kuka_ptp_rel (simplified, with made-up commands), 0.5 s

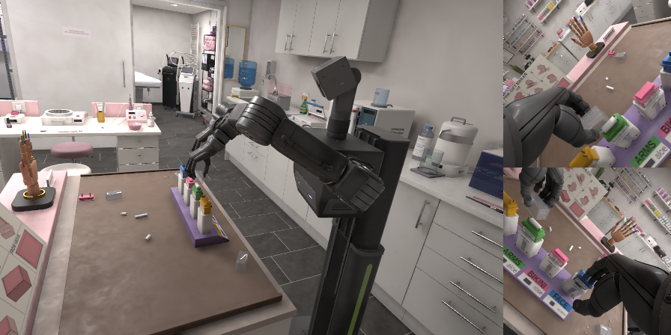R joints 115 88 -102 124 86 -65 20, 446 -327 1051, -1 0 -100, 95 32 0, 35, tips 13 15 104, 18 63 105, 3 63 105, -10 64 103, -23 66 91. L joints 121 -4 -108 94 83 -77 104, 471 -122 1050, 0 0 -100, -100 -10 0, 24, tips 12 -20 104, 18 -57 105, 4 -58 105, -10 -57 102, -23 -55 92. Torso joints 704. Base. Camera 501 832 1452, -21 -91 -35, -98 18 10

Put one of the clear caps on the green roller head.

R: PTP_REL {A1 0.02, A2 0.05, A3 0.02, A4 0.06, A5 0.00, A6 -0.02, A7 0.01}
R: GRIP(35.0)
L: PTP_REL {A1 -1.47, A2 -2.34, A3 0.39, A4 -2.74, A5 -0.24, A6 -2.10, A7 1.64}
L: GRIP(9.4)
